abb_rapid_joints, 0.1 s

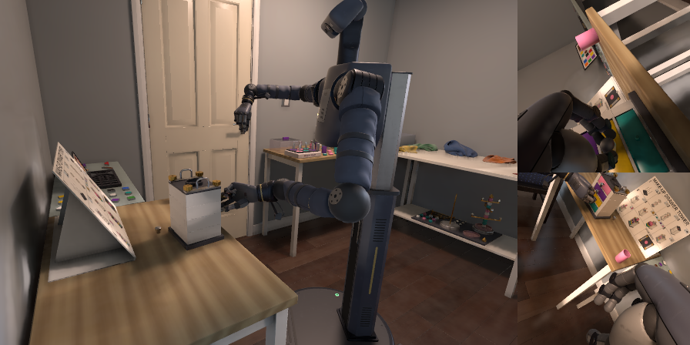R joints 75 90 -74 98 124 -75 -67, 420 -430 267, 0 1 -100, 34 94 1, 29, tips 15 25 124, 24 69 125, 6 69 125, -10 40 66, -22 40 59. L joints 12 41 -67 115 -55 -64 13, 472 178 74, 77 58 -25, -60 80 0, 11, tips 14 -33 124, 24 -59 126, 6 -60 125, -10 -42 56, -22 -42 51. Torso joints 756. Base. Camera 353 1054 437, -1 -97 -26, -100 0 3
T_ROB_R: MoveAbsJ [75.1,90.3,-74.2,97.7,124.1,-74.6,-67.1], vmax, fine, tool0;
T_ROB_R: g_MoveTo 29.4;
T_ROB_R: Set_thumb [15.0,24.8,124.2];
T_ROB_R: Set_index [24.2,69.4,125.2];
T_ROB_R: Set_middle [6.1,68.9,125.2];
T_ROB_R: Set_ring [-9.9,40.2,65.6];
T_ROB_R: Set_little [-21.7,39.6,59.1];
T_ROB_L: MoveAbsJ [12.3,40.7,-67.3,114.7,-54.6,-64.5,12.8], vmax, fine, tool0;
T_ROB_L: g_MoveTo 11.5;
T_ROB_L: Set_thumb [14.4,-33.1,124.1];
T_ROB_L: Set_index [23.6,-58.9,125.8];
T_ROB_L: Set_middle [6.2,-60.3,124.8];
T_ROB_L: Set_ring [-10.4,-42.5,56.2];
T_ROB_L: Set_little [-21.9,-41.7,51.1];
Set_torso [756.0];
Set_base [0.0,0.0,0.0];

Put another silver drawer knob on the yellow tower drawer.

T_ROB_R: g_MoveTo 29.1;
T_ROB_R: Set_thumb [14.8,24.7,124.2];
T_ROB_R: Set_index [24.1,69.0,125.1];
T_ROB_R: Set_middle [6.1,68.9,125.1];
T_ROB_R: Set_ring [-9.9,40.2,65.7];
T_ROB_R: Set_little [-21.5,39.7,58.7];
T_ROB_L: MoveAbsJ [12.7,41.0,-66.9,114.1,-54.1,-63.7,13.2], vmax, fine, tool0;
T_ROB_L: g_MoveTo 0.0;
T_ROB_L: Set_thumb [16.6,-50.0,118.3];
T_ROB_L: Set_index [21.6,-47.9,121.9];
T_ROB_L: Set_middle [5.8,-54.1,122.2];
T_ROB_L: Set_ring [-10.6,-42.7,55.9];
T_ROB_L: Set_little [-21.5,-41.7,51.1];
